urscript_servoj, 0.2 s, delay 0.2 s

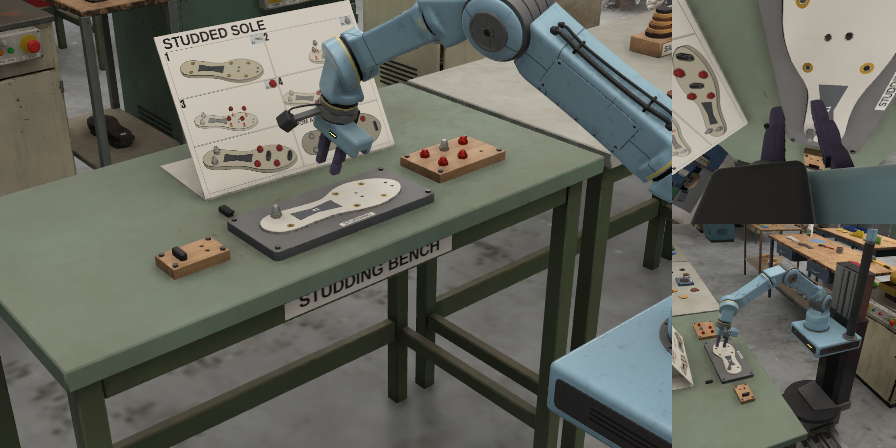R joints -24 49 -19 72 8 51 73, 729 164 972, 31 7 -95, -95 -6 -31, 26. Torso joints 528. Base. Camera -480 1065 1608, 71 -54 -45, -62 -79 -3
servoj([-0.4142, 0.8621, -0.3302, 1.2505, 0.1332, 0.8853, 1.2697])
rq_move(164)
set_torso([0.528])
set_base([0.000, 0.000, 0.0000])

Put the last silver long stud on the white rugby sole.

servoj([-0.1539, 0.7694, -0.1103, 1.4324, -0.0089, 0.5968, 0.5947])
